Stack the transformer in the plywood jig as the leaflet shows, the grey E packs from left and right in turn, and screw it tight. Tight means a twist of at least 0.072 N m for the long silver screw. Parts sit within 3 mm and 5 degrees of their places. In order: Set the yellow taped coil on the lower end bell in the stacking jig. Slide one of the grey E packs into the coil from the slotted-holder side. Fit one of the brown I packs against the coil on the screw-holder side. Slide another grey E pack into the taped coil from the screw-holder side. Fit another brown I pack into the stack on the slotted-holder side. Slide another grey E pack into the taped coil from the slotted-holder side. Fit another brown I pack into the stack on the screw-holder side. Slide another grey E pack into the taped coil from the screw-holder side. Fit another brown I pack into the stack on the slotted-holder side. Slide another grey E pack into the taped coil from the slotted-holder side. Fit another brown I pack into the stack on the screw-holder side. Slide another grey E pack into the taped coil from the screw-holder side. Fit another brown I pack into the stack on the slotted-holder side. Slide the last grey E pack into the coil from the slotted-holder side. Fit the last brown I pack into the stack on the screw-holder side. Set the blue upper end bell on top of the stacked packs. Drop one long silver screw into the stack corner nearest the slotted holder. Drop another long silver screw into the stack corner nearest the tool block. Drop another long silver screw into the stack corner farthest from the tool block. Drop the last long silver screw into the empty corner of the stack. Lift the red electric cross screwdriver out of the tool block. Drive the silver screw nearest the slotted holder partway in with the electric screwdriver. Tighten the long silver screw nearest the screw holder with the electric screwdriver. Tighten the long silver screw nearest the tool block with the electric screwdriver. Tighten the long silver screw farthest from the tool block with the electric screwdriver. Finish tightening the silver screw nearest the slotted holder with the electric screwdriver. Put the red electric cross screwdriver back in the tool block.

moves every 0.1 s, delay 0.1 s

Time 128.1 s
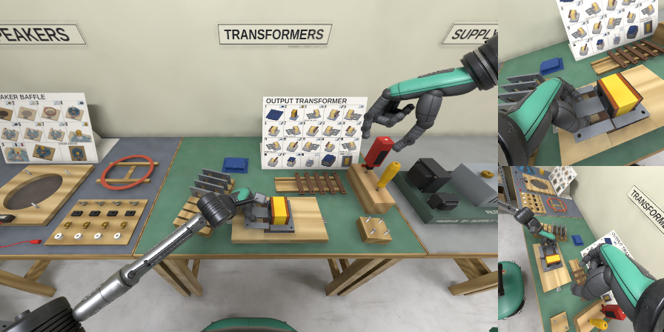C544 R566552326488598488429500571025t515519624i515575625m506543574r490540566l479539560e621555258 L507630334542591499500500400020t515478625i515430626m507455563r490457556l478458551e421598255 E500542

L505499500
L505499500
L506499500t501490498
L506499500e503499504
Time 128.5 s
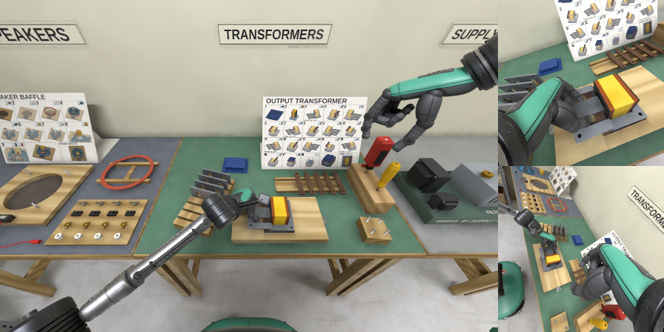C544 R566552326488598488429500571025t515519624i515575625m506543574r490540566l479539560e622555258 L509630334542591500500500400021t515478625i515429626m507455563r490457556l478458551e423598255 E500542

L505499500
L505499499
L506499499
L506498499
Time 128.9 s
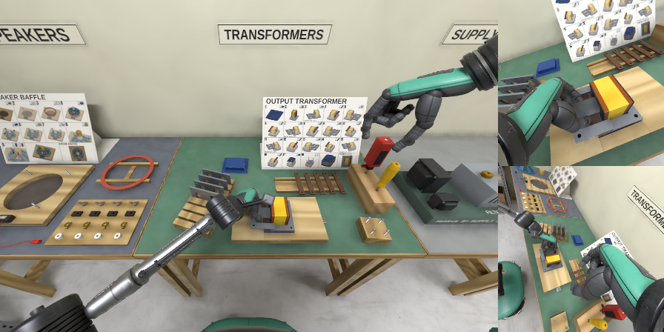C544 R566552326488598488429500571025t515519624i515575625m506543574r490540566l479539560e621555258 L512630334542591500500500400021t515478625i515429626m507455563r490457556l478458551e425598256 E500542

L505498499
L505499499
L505499500i501510498
L505499500
